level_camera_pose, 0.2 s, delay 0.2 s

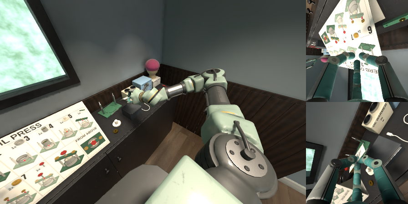R -151 396 536, -65 45 61, 32 90 -31, 0, tips 0 -8 146, 5 4 146, -6 4 146. L -535 414 58, -11 58 81, -82 41 -40, 12, tips 0 14 147, 12 -7 147, -12 -7 147. Base. Head -43 39. Camera 615, 0 63 78, 100 0 0
R462599384435545561532590469000t500500500i500500500m500500500 L366603265489558581418541460012t500500500i500500500m500500500 B500500500 E500500

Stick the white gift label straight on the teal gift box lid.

R442577379446549569530587462000t500512494i487492491m512492492 L366603264489558581418541460013t500501500
